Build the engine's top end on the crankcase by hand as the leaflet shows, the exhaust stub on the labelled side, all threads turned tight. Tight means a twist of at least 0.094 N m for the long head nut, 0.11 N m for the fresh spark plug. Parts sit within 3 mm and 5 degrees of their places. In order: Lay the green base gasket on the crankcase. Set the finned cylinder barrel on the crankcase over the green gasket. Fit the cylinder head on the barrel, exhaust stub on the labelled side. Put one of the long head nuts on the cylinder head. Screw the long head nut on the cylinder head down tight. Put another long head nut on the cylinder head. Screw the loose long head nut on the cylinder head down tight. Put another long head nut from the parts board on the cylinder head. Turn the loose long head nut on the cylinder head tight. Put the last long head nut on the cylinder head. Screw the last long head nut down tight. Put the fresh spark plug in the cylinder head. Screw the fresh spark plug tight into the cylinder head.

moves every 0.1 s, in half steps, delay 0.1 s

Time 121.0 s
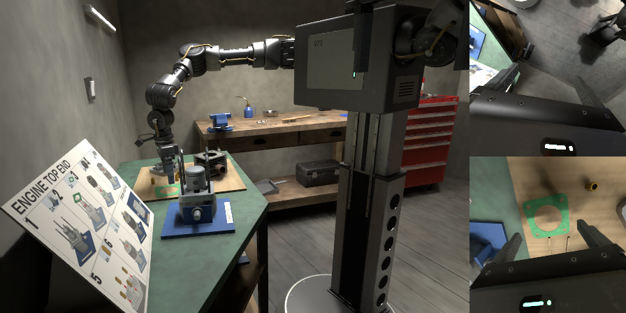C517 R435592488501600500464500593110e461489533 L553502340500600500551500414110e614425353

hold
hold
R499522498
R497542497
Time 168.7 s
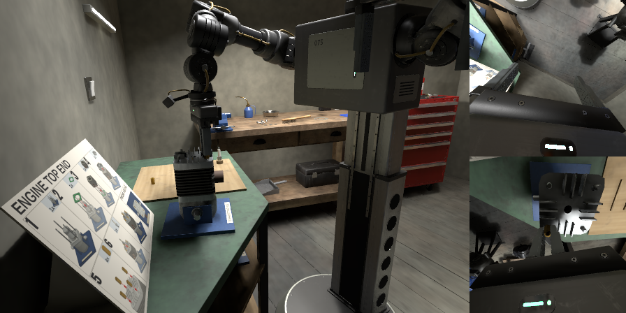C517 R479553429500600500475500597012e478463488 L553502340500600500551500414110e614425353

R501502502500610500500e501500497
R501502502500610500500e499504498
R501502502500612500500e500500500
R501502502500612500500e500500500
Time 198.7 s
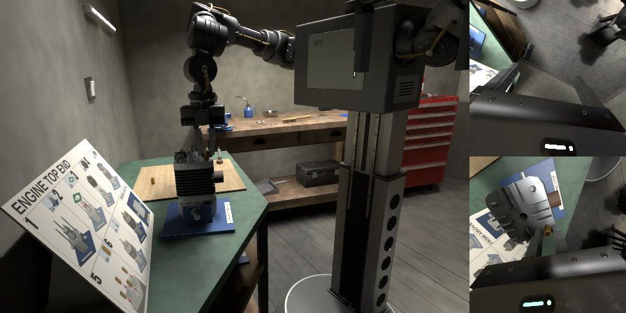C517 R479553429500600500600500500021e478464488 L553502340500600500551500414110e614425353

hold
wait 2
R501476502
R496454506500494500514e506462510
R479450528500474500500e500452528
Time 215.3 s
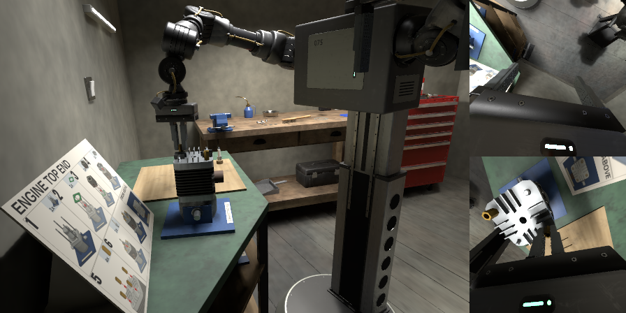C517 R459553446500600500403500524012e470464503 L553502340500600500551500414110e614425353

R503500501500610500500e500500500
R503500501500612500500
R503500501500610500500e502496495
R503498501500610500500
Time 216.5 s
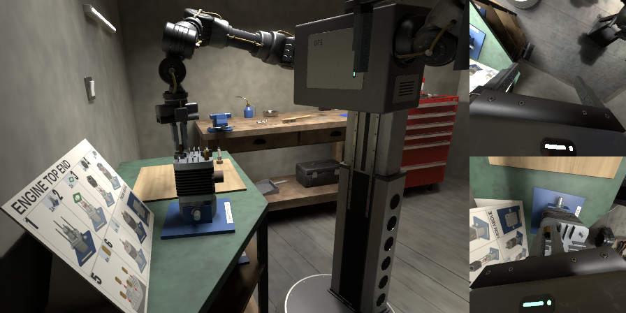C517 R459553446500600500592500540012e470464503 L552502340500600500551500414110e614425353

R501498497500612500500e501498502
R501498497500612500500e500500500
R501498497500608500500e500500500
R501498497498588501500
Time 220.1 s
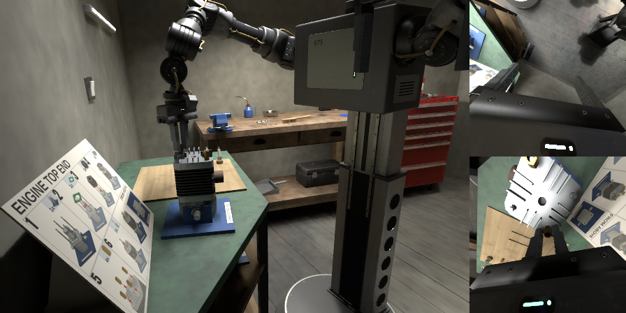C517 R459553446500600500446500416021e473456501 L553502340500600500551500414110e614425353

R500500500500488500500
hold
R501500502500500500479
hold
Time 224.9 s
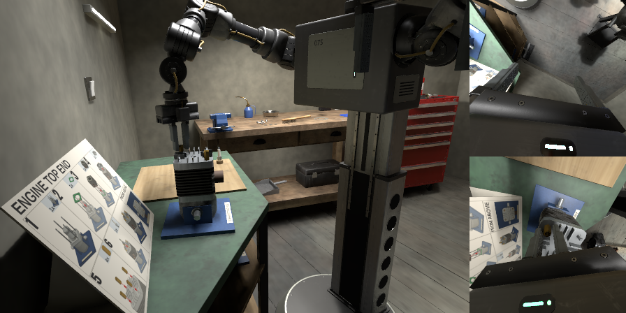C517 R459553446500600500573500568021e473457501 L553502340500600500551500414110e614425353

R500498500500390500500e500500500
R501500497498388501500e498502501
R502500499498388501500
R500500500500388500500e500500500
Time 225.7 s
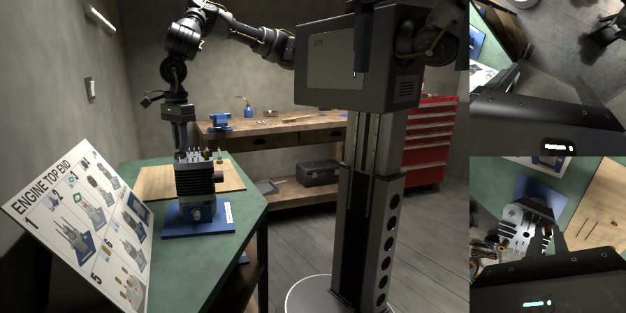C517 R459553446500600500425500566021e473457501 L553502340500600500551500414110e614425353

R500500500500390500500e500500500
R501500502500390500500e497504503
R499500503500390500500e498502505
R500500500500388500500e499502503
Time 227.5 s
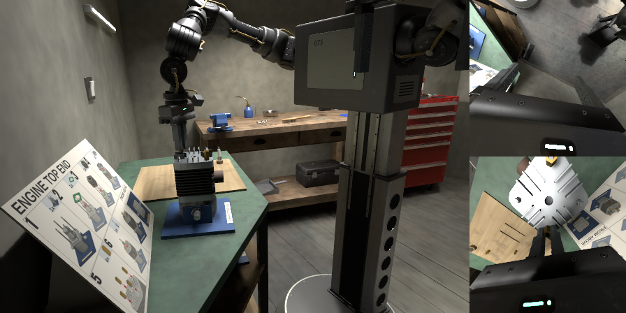C517 R459553446500600500459500409012e474456500 L553502340500600500551500414110e614425353

R500498500500594500500
R500498500500610500500
R500498500500610500500
R500498500498610501500
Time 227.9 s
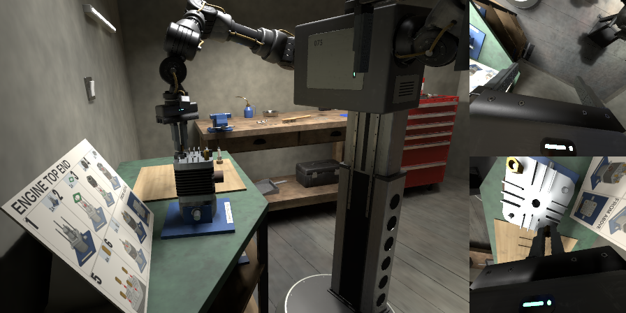C517 R459553446500600500417500444012e472459501 L553502340500600500551500414110e614425353

R500498500498612501500
R500498500500610500500
R502498499500612500500e498506501
R502498499500610500500e502494499
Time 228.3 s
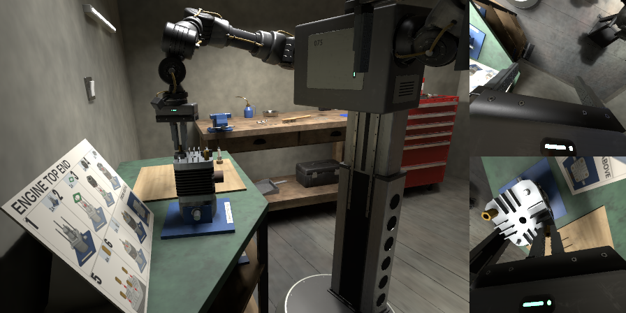C517 R459553446500600500403500524012e470465503 L553502340500600500551500414110e614425353

R502498499500610500500e501496502
R502498499500610500500e500500500
R502498499500612500500e500500500
R502498499500610500500e501498497
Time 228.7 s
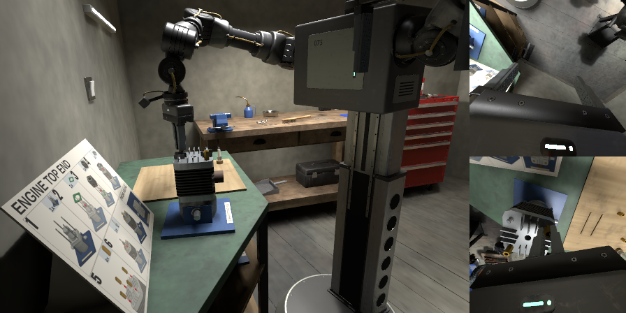C517 R459553446500600500453500588012e470464503 L553502340500600500551500414110e614425353

R502498499500612500500e500500500
R502498499500612500500e501498497
R502498499500610500500e501498497
R502498499500610500500e501498497
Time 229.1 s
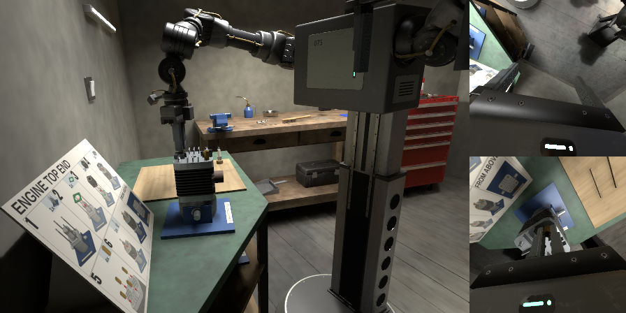C517 R459553446500600500534500594012e470464503 L553502340500600500551500414110e614425353

R502498499500612500500e501498497
R502498499500612500500e501498497
R502498499500612500500e500502496
R501498497500610500500e501500497
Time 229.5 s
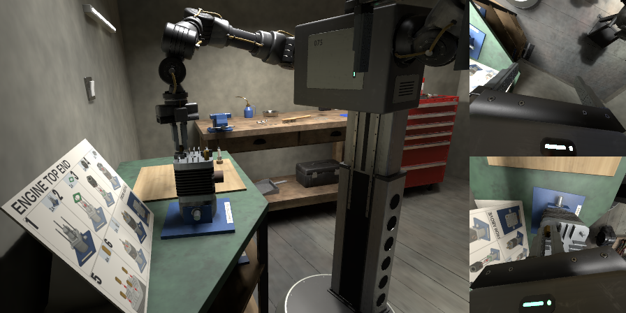C517 R459554446500600500593500538012e470464503 L553502340500600500551500414110e614425353

R501498497500610500500e501500497
R501498497500612500500e501500497
R501498497500606500500
R501498497500588500500e497508503
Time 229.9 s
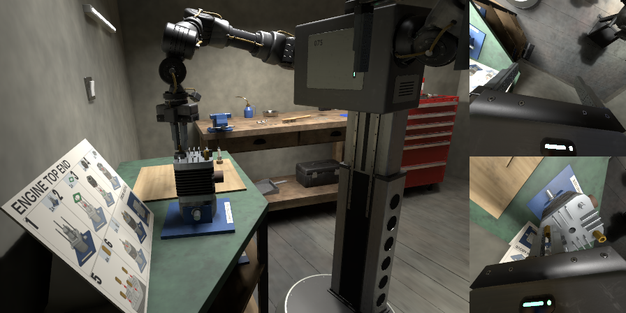C517 R459554446500600500590500457012e470464503 L553502340500600500551500414110e614425353

R501496497500564500510e502494499
R501496497500536500509
hold
hold
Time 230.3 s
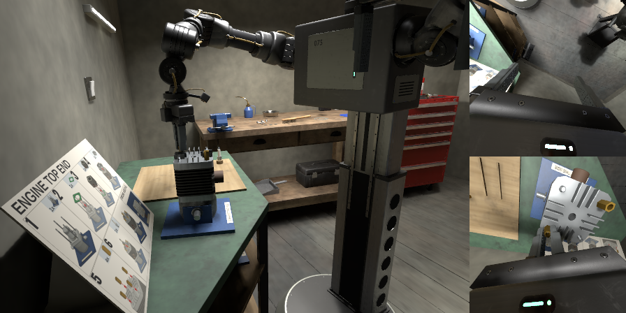C517 R459554446500600500559500419012e470465503 L553502340500600500551500414110e614425353

R500500500499492498500
R499502503500454500500e504486499
R499502503500412500500
R501500502500392500500
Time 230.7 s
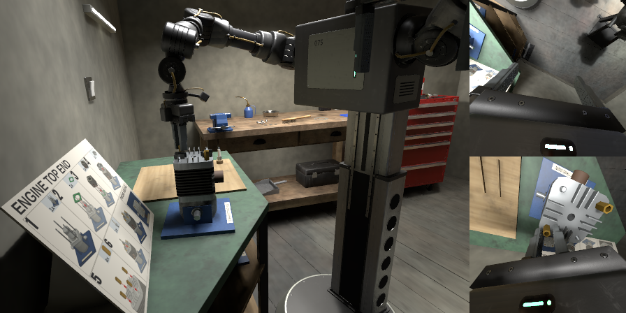C517 R459553446500600500569500428021e470463503 L553502340500600500551500414110e614425353

R502498499500388500500e512472493
R503498501500388500500
R503498503500388500500
R501500504500388500500e505490496
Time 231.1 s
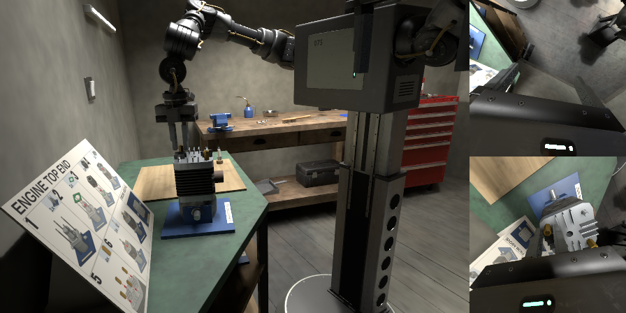C517 R459553445500600500600500501021e473458501 L553503340500600500551500414110e614425353

R498500501500388500500e501500497
R497500499500388500500
R500500500500388500500e500500500
R500500500500390500500e498504501
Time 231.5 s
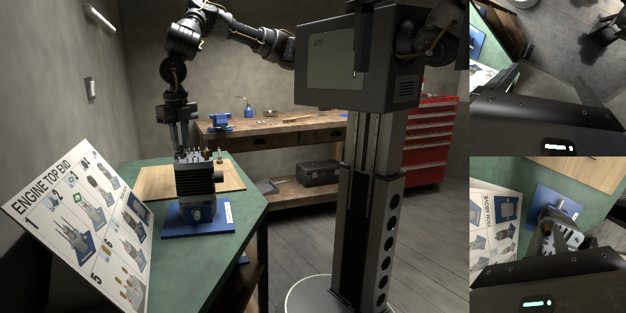C517 R459553446500600500566500575021e474456501 L553502340500600500551500414110e614425353

R501500502500390500500e498504501
R500500500500388500500e500500500
R500500500500388500500e500500500
R500500500500388500500e499500503
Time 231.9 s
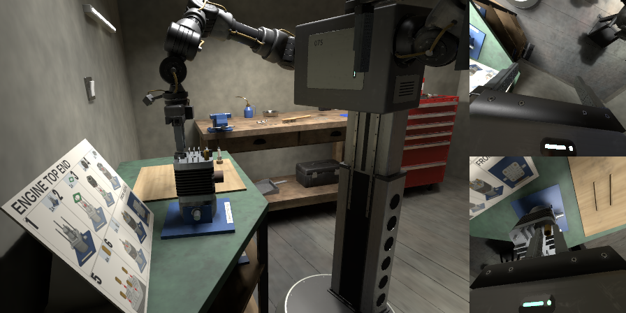C517 R459553446500600500489500599021e473457501 L553502340500600500551500414110e614425353

R500500500500390500500
R500500500498388501500e501496502
R503500501500388500500e496506506
R501500502500388500500
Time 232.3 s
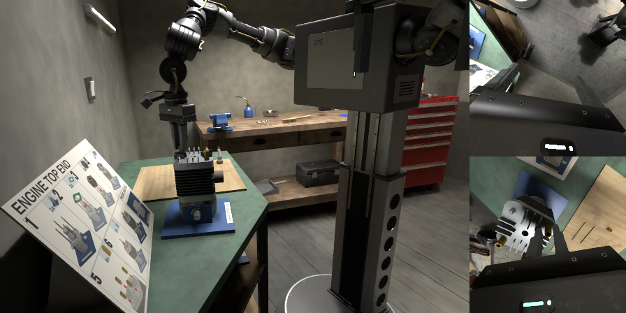C517 R459553446500600500419500558021e474456501 L553502340500600500551500414110e614425353

R500500500500390500500e499502503
R500500500500390500500
R500500500500390500500e500500500
R500500500500388500500e497504503
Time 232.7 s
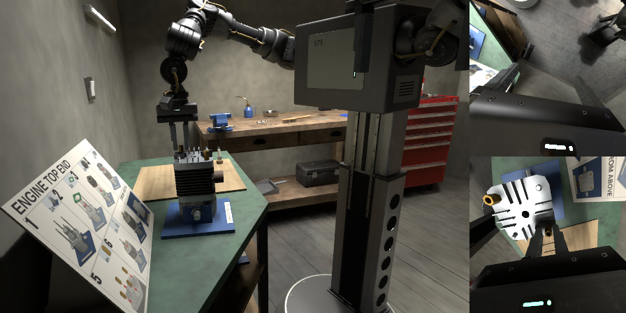C517 R459553446500600500402500478021e474457501 L553502340500600500551500414110e614425353

R500500500500390500500
R498500501500410500500
R500500500500436500500
R501498502499464498500
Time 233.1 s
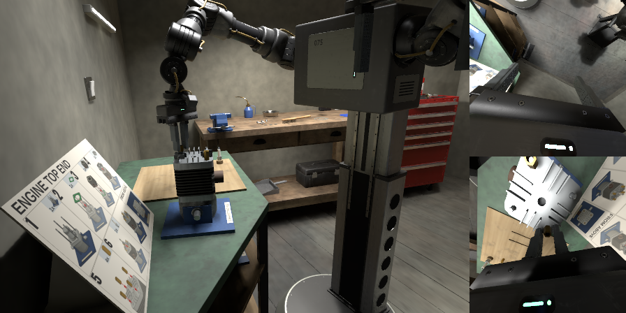C517 R459553446500600500445500417021e474455500 L553502340500600500551500414110e614425353

hold
R500500500500500500500
R500500500500502500479
R500500500
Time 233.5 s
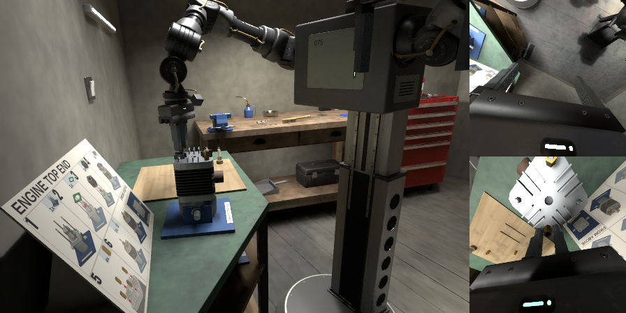C517 R459553446500600500459500409021e474455500 L553502340500600500551500414110e614425353

hold
hold
hold
hold
R500500500500540500500
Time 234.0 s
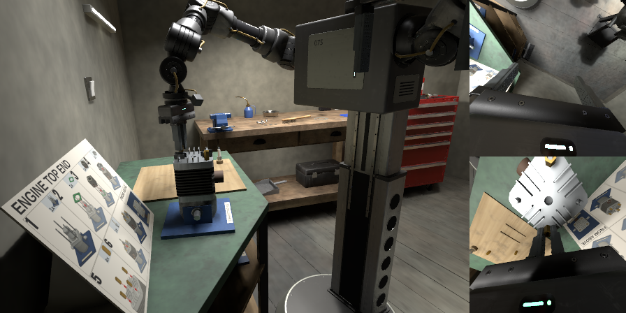C517 R459553446501600500458500409012e474455500 L553502340500600500551500414110e614425353

R500500500501582502500
R500500500500596500500
R500500500500598500500
R500500500500598500500
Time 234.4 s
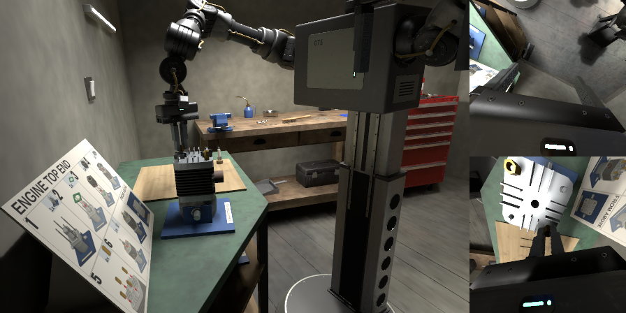C517 R459553446500600500416500446012e473458501 L553502340500600500551500414110e614425353

R500500500500598500500
R500500500500598500500
R502500499500596500500
R502500499500598500500e497510503
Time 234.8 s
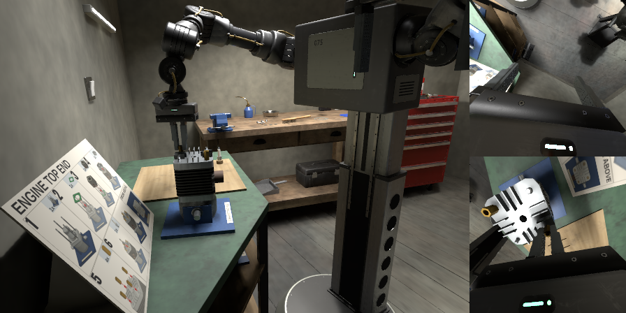C517 R459553446500600500401500516012e471463503 L553502340500600500551500414110e614425353

R502498499500598500500
R502498499500596500500e500498500
R502498499500596500500e502494499
R502498499500600500500e502494499
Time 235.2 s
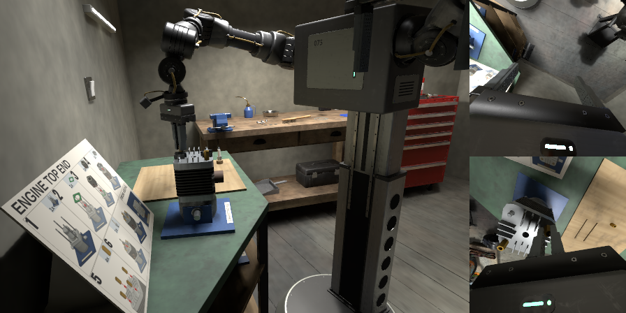C517 R459553446500600500438500578012e470464503 L553502340500600500551500414110e614425353

R502498499500598500500e500500500
R502498499500598500500e500500500
R502498499500598500500e501500497
R502498499500598500500e500500500
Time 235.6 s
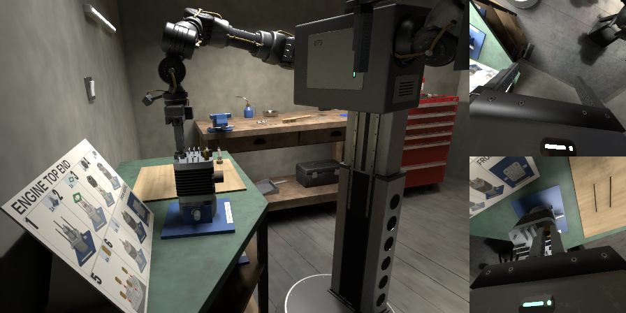C517 R459553446500600500506500600012e470464503 L553502340500600500551500414110e614425353

R502498499500598500500e501498497
R502498499500598500500
R502498499500598500500e501498497
R502498499500598500500
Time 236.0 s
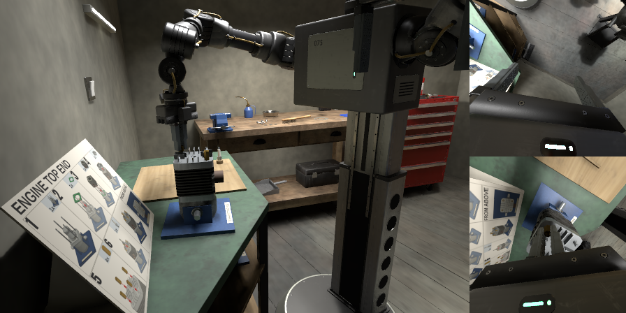C517 R459553446500600500572500569012e470465503 L553502340500600500551500414110e614425353

R502498499500592500500e503492497
R501498497500568500500
R501498497500540500500
R501498497500528500500
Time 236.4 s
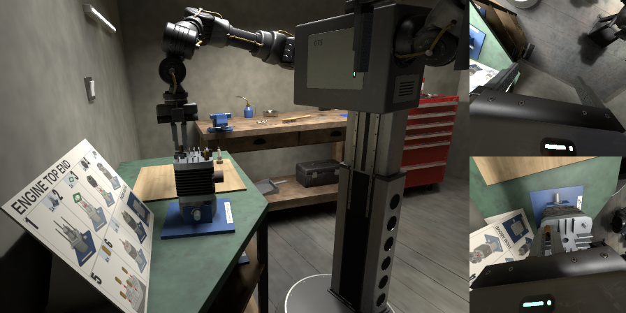C517 R459553446500600500598500519012e470464503 L553502340500600500551500414110e614425353

R501498497500524500500
R501498497500518500500
R501498497500512500500
R501498497500510500500
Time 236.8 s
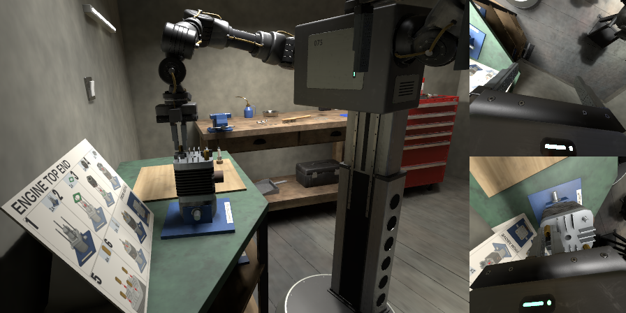C517 R459553446500600500600500503012e470465503 L553502340500600500551500414110e614425353

R501498497500508500500
R501498497500508500500
R501498497500510500500
R501498497500510500500e502494499
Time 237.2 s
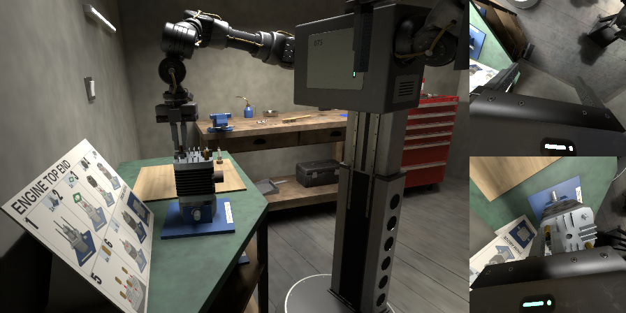C517 R459553446500600500600500497012e470465503 L553502340500600500551500414110e614425353

R502500499500500500500
hold
hold
hold
hold
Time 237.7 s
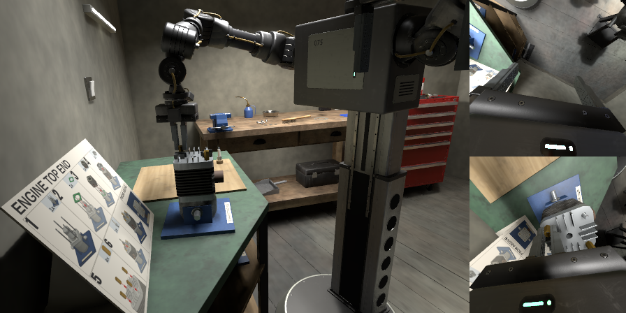C517 R459553446500600500600500495012e470465503 L553502340500600500551500414110e614425353

R502500499500500500500
R502500499500506500500
R502500499500514500500e502494499
R502500499500520500500
R502500499500520500500
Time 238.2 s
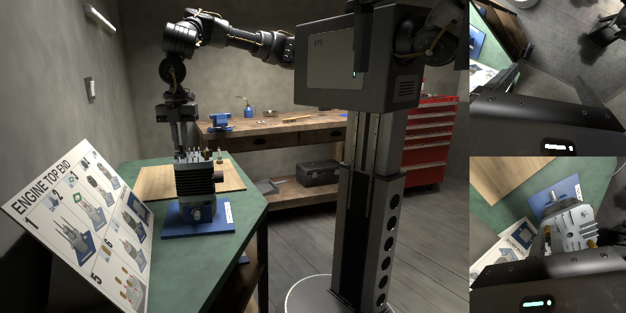C517 R459553446500600500599500489012e470464503 L553502340500600500551500414110e614425353

R502500499500514500500
hold
hold
R502500499500502500510
R502500499500502500509
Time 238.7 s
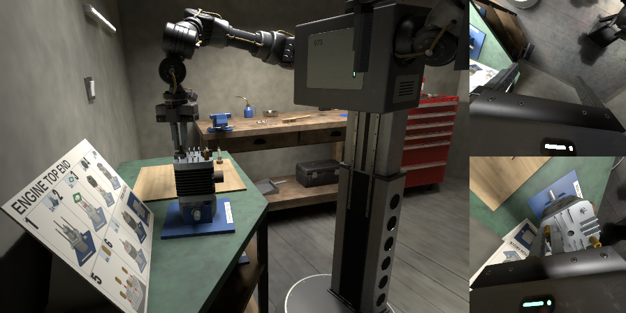C517 R459553446500600500598500481012e470464503 L553502340500600500551500414110e614425353

hold
hold
R500500500
hold
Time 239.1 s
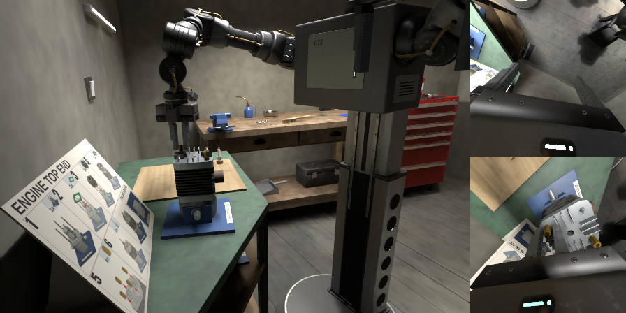C517 R459553446500600500598500481021e470464503 L553502340500600500551500414110e614425353

hold
hold
R501476502
R498454505500494500514e509460507
R494448524500472500500e508448525
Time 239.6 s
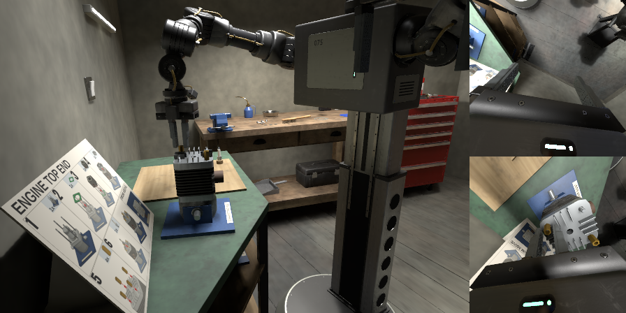C517 R459550446500600500598500481021e470463503 L553502340500600500551500414110e614425353

R490462545500448500500e500458543
R483490560500432500500e491476555
R480522568500426500500e487492555
R480542568500426500500
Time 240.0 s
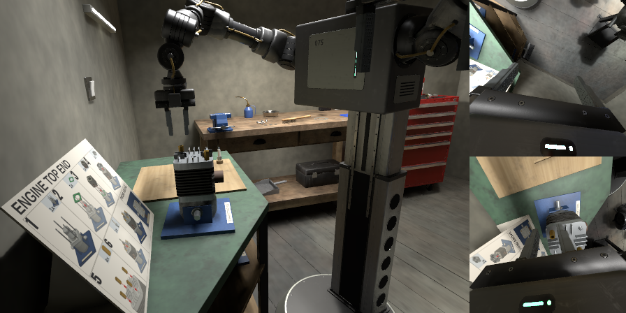C517 R456545456499600500598500522035e470455511 L553502340500600500551500414110e614425353

R480548564500424500500
R483550565502424499500e482528552
R485550566502424499500e481536557
R483550567500424500500e482542559
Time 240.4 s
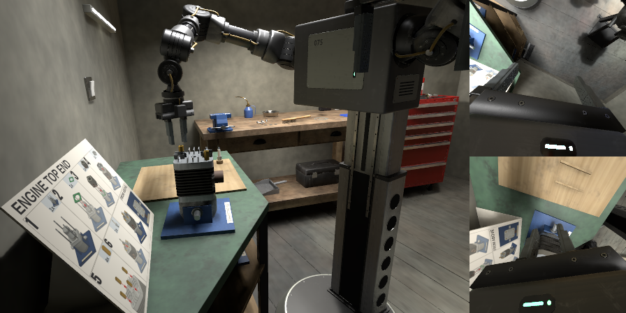C517 R452555470500600500571500571035e467458523 L553502340500600500551500414110e614425353

R481550566500424500500e485544560
R481552566500422500500e488544556
R483552565500424500500e493536552
R483550565500424500500e494538552
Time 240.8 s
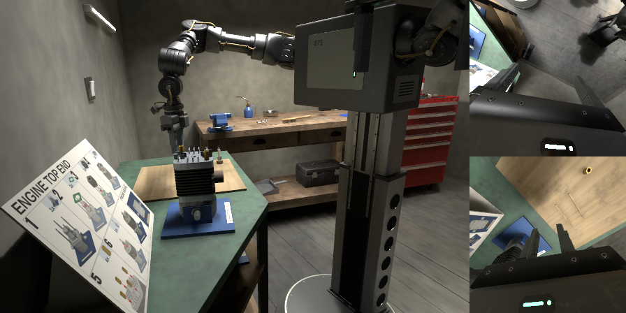C517 R448567485500600500520500598035e463467535 L553502340500600500551500414110e614425353

R483550565500424500500e496540551
R483550565500424500500e499540552
R483552567500422500500e502540553
R483550565498424501500e505540550
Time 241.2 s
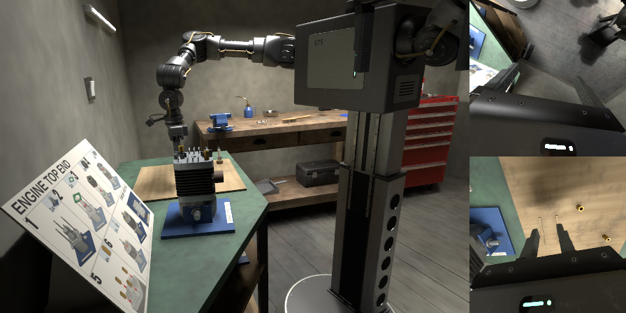C517 R444578499500600500464500593035e462476546 L553502340500600500551500414110e614425353

R481550566498424501500e506532547
R483550567500424500500e507536545
R483546560501428502500e506532538
R487538550501442502500e506530532
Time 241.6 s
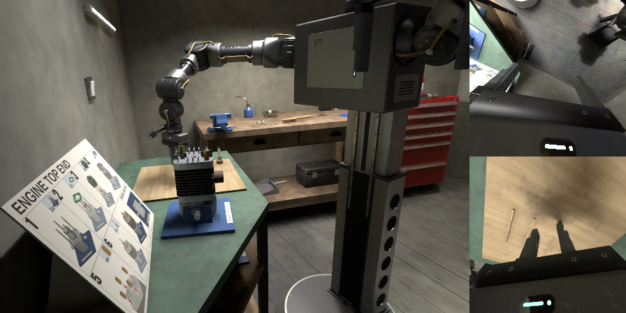C517 R440589513500600500419500559035e463484556 L553502340500600500551500414110e614425353

R490526534500458500500e508524525 Le500500500
R495514519500478500500
hold
hold
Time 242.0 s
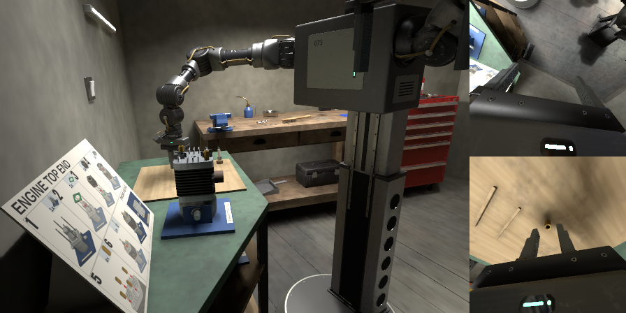C517 R438594520500600500407500536035e465489561 L553502340500600500551500414110e614425353

hold
hold
R500510500500502500500
R500522500500504500500
